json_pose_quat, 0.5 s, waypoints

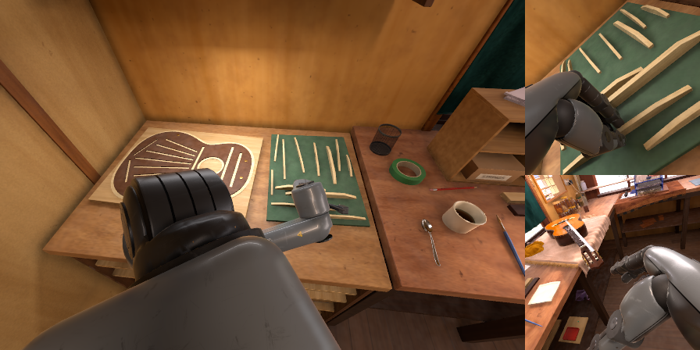R 417 -426 1244, 47 60 -65, 77 -64 -3, 96, tips 17 -13 122, 29 106 123, 6 107 125, -18 107 121. L 392 358 889, 3 5 -100, -56 -83 -5, 4, tips 17 -35 124, 24 -55 126, 6 -56 125, -13 -40 67. Base. Head 62 48. Camera 86 69 1478, 31 59 -75, 89 -46 0
{"right": {"position": [0.417, -0.426, 1.244], "rotation": [0.191, -0.824, -0.379, -0.375], "gripper": 0.096, "thumb": [0.017, -0.013, 0.122], "index": [0.029, 0.106, 0.123], "middle": [0.006, 0.107, 0.125], "ring": [-0.018, 0.107, 0.121]}, "left": {"position": [0.392, 0.358, 0.889], "rotation": [0.026, -0.956, 0.293, -0.006], "gripper": 0.004, "thumb": [0.017, -0.035, 0.124], "index": [0.024, -0.055, 0.126], "middle": [0.006, -0.056, 0.125], "ring": [-0.013, -0.040, 0.067]}, "base": [0.000, 0.000, 0.000], "head": [1.091, 0.843]}

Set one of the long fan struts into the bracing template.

{"right": {"position": [0.416, -0.426, 1.244]}, "left": {"position": [0.392, 0.358, 0.897], "gripper": 0.000, "thumb": [0.019, -0.050, 0.119], "index": [0.024, -0.048, 0.123], "middle": [0.006, -0.050, 0.122], "ring": [-0.013, -0.040, 0.062]}}
